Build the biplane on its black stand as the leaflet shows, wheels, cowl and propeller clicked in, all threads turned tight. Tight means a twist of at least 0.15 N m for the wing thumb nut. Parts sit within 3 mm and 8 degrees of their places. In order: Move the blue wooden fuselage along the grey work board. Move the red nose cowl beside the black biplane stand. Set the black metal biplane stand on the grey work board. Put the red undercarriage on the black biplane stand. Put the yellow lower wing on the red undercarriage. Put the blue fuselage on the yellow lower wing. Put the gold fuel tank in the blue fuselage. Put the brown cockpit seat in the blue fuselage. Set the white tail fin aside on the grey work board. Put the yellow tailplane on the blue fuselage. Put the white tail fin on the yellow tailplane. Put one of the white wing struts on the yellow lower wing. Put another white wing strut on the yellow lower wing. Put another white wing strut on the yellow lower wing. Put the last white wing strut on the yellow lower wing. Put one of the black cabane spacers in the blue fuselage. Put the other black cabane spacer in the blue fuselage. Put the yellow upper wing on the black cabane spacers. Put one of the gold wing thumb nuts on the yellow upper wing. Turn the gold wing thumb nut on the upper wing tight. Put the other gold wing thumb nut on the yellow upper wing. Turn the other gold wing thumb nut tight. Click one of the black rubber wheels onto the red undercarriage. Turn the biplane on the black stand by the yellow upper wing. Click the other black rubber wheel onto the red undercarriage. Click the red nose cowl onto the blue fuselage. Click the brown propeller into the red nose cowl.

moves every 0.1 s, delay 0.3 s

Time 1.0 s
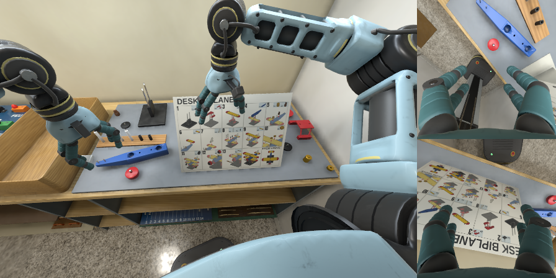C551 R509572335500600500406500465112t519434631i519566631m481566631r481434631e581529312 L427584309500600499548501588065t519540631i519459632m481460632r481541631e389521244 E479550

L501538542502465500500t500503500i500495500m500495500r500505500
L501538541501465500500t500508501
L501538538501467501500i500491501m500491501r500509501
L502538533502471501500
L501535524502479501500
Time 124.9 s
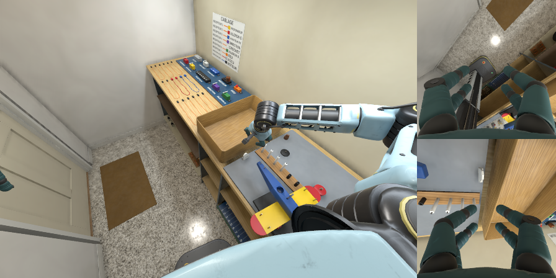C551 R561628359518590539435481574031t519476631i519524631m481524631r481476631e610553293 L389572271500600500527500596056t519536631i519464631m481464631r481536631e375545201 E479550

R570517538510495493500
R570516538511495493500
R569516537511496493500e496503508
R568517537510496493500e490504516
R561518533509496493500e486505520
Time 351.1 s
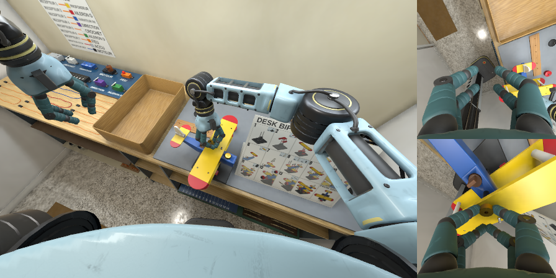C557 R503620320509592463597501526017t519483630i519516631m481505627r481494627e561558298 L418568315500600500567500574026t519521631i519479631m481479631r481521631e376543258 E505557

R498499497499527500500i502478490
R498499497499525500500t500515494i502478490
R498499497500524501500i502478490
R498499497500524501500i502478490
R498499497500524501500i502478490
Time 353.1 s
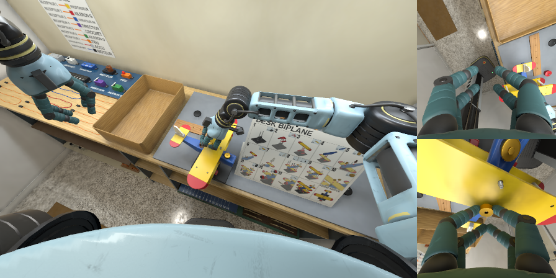C557 R498620324461592506486500401017t519483631i519516631m481505627r481494627e589559291 L417568315500600500567500574026t519521631i519479631m481479631r481521631e375543259 E505557

R503500504500569501500i502478490
R503500504501565501500i503478490
R504500503501554501500i503478490
R503500502501538500500i503478490e480503507
R502500501500521500500i503478490
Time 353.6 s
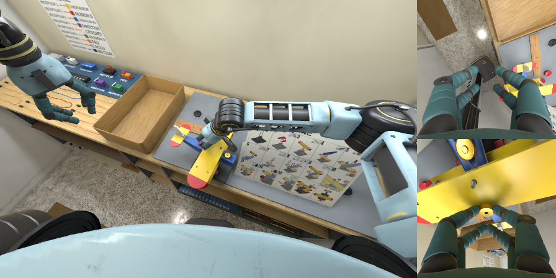C557 R500620327479592532415499447017t518483631i519516631m481505627r481494627e586560293 L417568315500600500567500574026t519521631i519479631m481479631r481521631e375543259 E505557

Ri503478490
Ri503478490
Ri503478490
Ri503478490
R501500499500500500500i503478490
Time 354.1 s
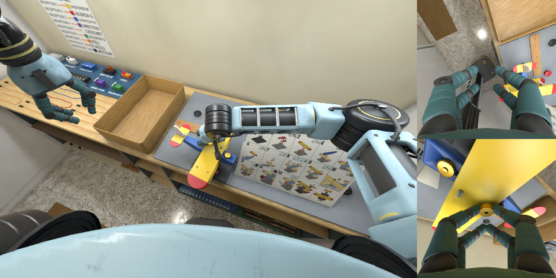C557 R501620327491592537402499478017t518484630i519516631m481505627r481494627e581561294 L417568315500600500567500574026t519521631i519479631m481479631r481521631e375543259 E505557

Ri503478490
Ri503478490
Ri503478490
Ri503478490
Ri503478490
Ri503478490
hold
Rt500510496i500484493m500493496r500507496
Rt500503499i500495499m500499499r500501499
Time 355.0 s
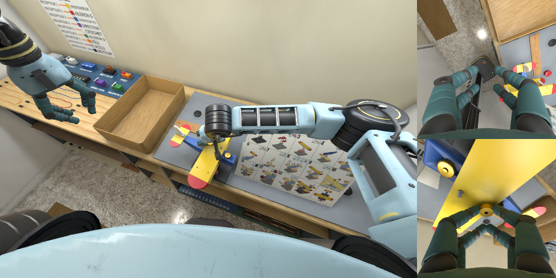C557 R501620327491592537402499478017t518484630i519516631m481505627r481494627e581561294 L417568315500600500567500574026t519521631i519479631m481479631r481521631e375543259 E505557

R500499500501496500500t500499500i500501500m500503500r500497500
R499499500501486500500t500497500i500503500m500505500r500495500
R498499499501474501500t500496500i500504500m500506500r500494500
R497498498500457501500m500504501
R497498496500443500500r500498501
R497497494501434500500t500501500m500505501r500496501e519491493
R498497493501431501500t500500501m500507502r500493502
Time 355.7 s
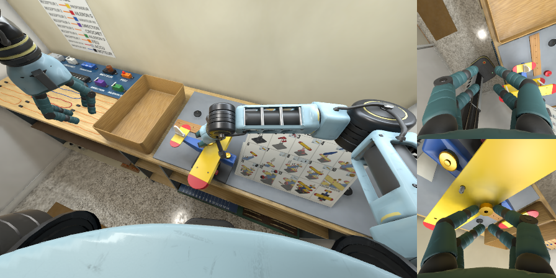C557 R500620327481592534412499452025t518479631i519521631m481511627r481488627e585560293 L417568315500600500567500574026t519521631i519479631m481479631r481521631e375543259 E505557

R499497493501431501500m500508502r500492502
R499498493500431501500t500499500m500506502r500494502
R500499493500430501500r500496502
R501499493500429501500m500502501
R504499492500429501500
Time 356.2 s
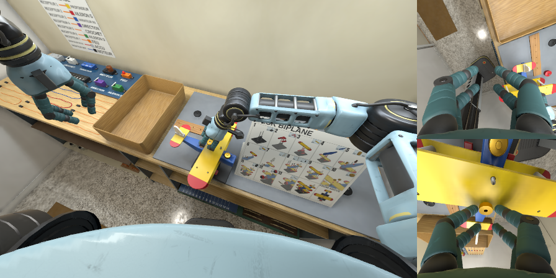C557 R498619324462592506485500401027t518478632i519521631m481519630r481481629e589558291 L417568315500600500567500574026t519521631i519479631m481479631r481521631e375543259 E505557

R505499492501430501500
R506499494501430501500m500501500
R506499495501430501500
R507499497500430500500
R508500498500431500500
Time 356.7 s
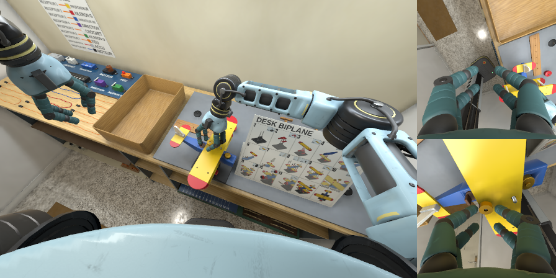C557 R500619320476592469579500439027t518478631i519521631m481521631r481478631e578560295 L417568315500600500567500574026t519521631i519479631m481479631r481521631e375543258 E505557

R508500500501431500500
R507500501501431500500
R507499502501430500500
R506499503501430500500
R505499505501430500500
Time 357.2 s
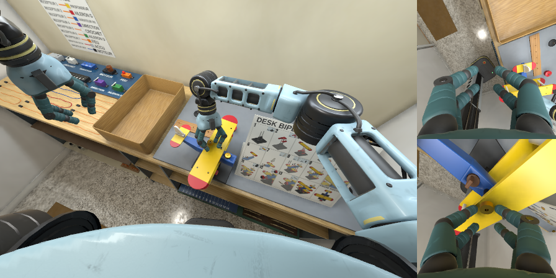C557 R504619320518592466587501549027t518478631i519521631m481522631r481478631e558557298 L417568315500600500567500574026t519521631i519479631m481479631r481521631e375543259 E505557

R503500505501431500500
R502500506500431500500
R501499506500431500500
R499500505500431500500
R498501504500431500500
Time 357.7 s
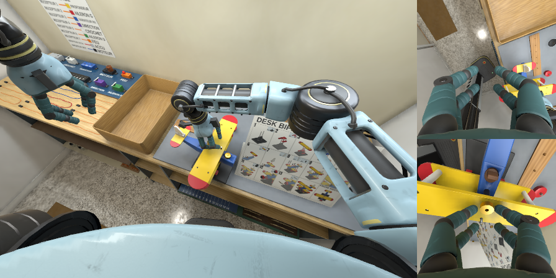C557 R506619323538592500500500600027t518478631i519521631m481522631r481478631e556552299 L418568315500600500567500574026t519521631i519479631m481479631r481521631e376543259 E505557

R496501503501431500500
R496501502500434500500
R496501501500444500500
R497501500500457500500
R499500499500475500500
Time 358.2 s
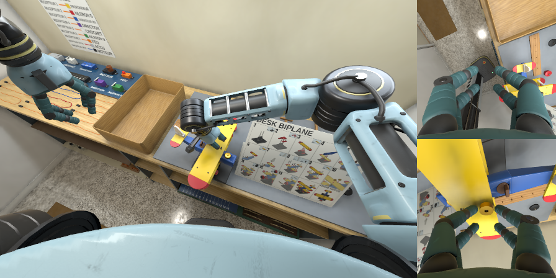C557 R504620327519592534413499549027t518478631i519521631m481522631r481478631e566545298 L418568315500600500567500574026t519521631i519479631m481479631r481521631e375543259 E505557

R500500500
hold
hold
hold
R501499498501500500500t500504500i500495500m500496500r500505500
